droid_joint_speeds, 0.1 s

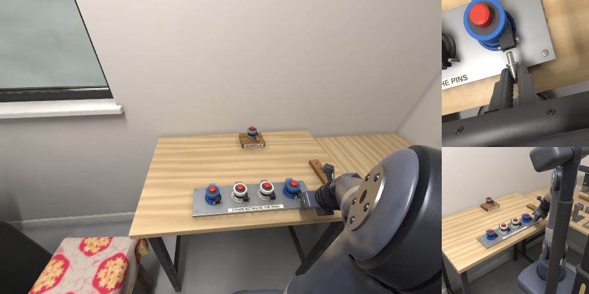R joints 41 7 119 31 37 -63, 367 -177 47, 46 0 -89, 0 -100 0, 10. Torso joints 366. Base. Camera 26 145 584, 78 -7 -62, -9 -100 0

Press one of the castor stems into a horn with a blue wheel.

[-0.08, 0.14, -0.03, 0.05, -0.13, 0.00, 1.00, 0.000, 0.000, 0.000, 0.00]
